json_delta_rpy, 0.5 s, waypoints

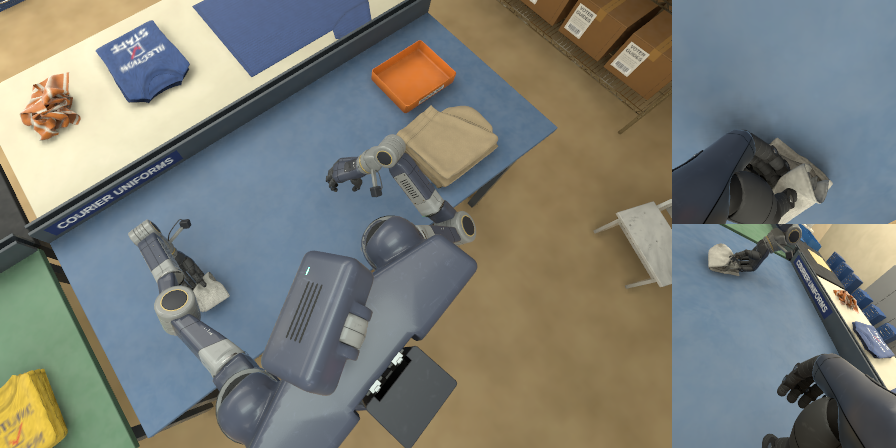R 333 -346 973, 0 0 -100, 79 61 0, 44, tips 15 17 124, 21 76 125, 4 76 125, -13 77 122, -28 79 109. L 487 164 847, -95 10 -31, -30 3 95, 4, tips 16 -41 123, 21 -60 125, 4 -60 125, -13 -56 121, -27 -58 109. Base. Camera 17 27 2016, 23 -24 -94, -74 -67 -1

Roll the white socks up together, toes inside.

{"right": {"position": {"x": 0.1, "y": 0.1, "z": 0.0}, "thumb": {"thumb_x": 0.1, "thumb_y": -0.2, "thumb_z": 0.0}, "index": {"index_x": 0.0, "index_y": 0.1, "index_z": 0.0}, "middle": {"middle_x": 0.0, "middle_y": -0.1, "middle_z": 0.0}, "ring": {"ring_x": 0.0, "ring_y": 0.1, "ring_z": 0.0}, "little": {"little_x": 0.1, "little_y": -0.1, "little_z": 0.0}}, "left": {"position": {"x": 3.1, "y": -0.6, "z": -1.9}, "rotation": {"roll": 0.0, "pitch": -0.7, "yaw": 0.4}, "grip": 0.00, "thumb": {"thumb_x": 1.2, "thumb_y": -16.1, "thumb_z": -7.3}, "index": {"index_x": -1.0, "index_y": 12.0, "index_z": -4.0}, "middle": {"middle_x": 0.2, "middle_y": 4.6, "middle_z": -1.7}, "ring": {"ring_x": 0.0, "ring_y": -0.6, "ring_z": -0.1}, "little": {"little_x": 0.1, "little_y": 0.0, "little_z": 0.0}}, "base": {"forward": 0.1, "left": 0.0, "turn_left": 0.0}}
